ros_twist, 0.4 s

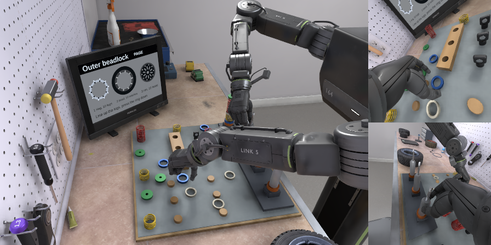R 376 -59 119, -33 27 -91, 63 78 0, 9, tips 13 24 104, 13 53 105, 6 37 53, -8 36 47, -18 35 43. L 606 38 40, -3 -7 -100, -77 63 -2, 33, tips 13 -8 105, 13 -70 105, 6 -37 62, -9 -34 56, -18 -32 50. Base. Camera 717 581 601, -16 -81 -57, -98 18 3

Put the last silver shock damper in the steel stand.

right_twist: {linear: {x: 0.003, y: -0.002, z: 0.006}, angular: {x: 0.00, y: 0.00, z: 0.02}}
right_gripper: {position: 0.011}
right_thumb: {thumb_x: -0.002, thumb_y: -0.036, thumb_z: 0.010}
right_index: {index_x: -0.005, index_y: 0.037, index_z: 0.012}
right_middle: {middle_x: 0.000, middle_y: 0.000, middle_z: 0.000}
right_ring: {ring_x: 0.000, ring_y: 0.000, ring_z: 0.000}
right_little: {little_x: 0.000, little_y: 0.000, little_z: 0.000}
left_twist: {linear: {x: -0.001, y: -0.006, z: -0.047}, angular: {x: 0.00, y: 0.00, z: 0.00}}
left_gripper: {position: 0.024}
left_thumb: {thumb_x: 0.000, thumb_y: -0.014, thumb_z: 0.000}
left_index: {index_x: 0.000, index_y: 0.019, index_z: 0.000}
left_middle: {middle_x: 0.000, middle_y: 0.000, middle_z: 0.000}
left_ring: {ring_x: 0.000, ring_y: 0.000, ring_z: 0.000}
left_little: {little_x: 0.000, little_y: 0.000, little_z: 0.000}
cmd_vel: {linear: {x: 0.000, y: 0.000}, angular: {z: 0.000}}
